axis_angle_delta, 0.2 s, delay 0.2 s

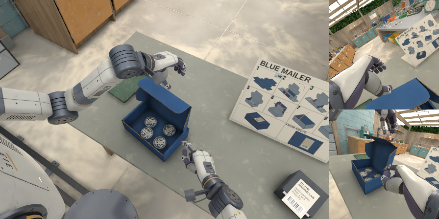R 449 -199 902, -7 57 -82, 76 56 32, 0, tips 33 78 94, 29 109 121, 5 40 64, -10 37 59, -22 37 54. L 598 -20 1079, 23 -20 -95, -97 2 -24, 52, tips 15 -13 124, 21 -80 125, 4 -80 125, -12 -81 121, -27 -83 109. Base. Camera 227 -311 1656, 38 35 -86, 67 -74 -1

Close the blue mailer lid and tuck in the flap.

right position: 3.8 3.7 0.2; rotation: 0.71 0.25 -0.66 6.2; thumb: 0.0 0.0 0.0; middle: 0.0 0.0 0.0; ring: 0.0 0.0 0.1; little: 0.0 0.0 0.1
left position: 0.1 0.0 0.0; rotation: -0.84 0.48 -0.26 0.1; gripper: 5.2; thumb: 0.0 -0.1 0.0; index: 0.0 0.0 0.0; middle: 0.0 0.0 0.0; ring: 0.0 0.0 0.0; little: 0.0 0.0 0.0
base: 0.0 0.0 0.0
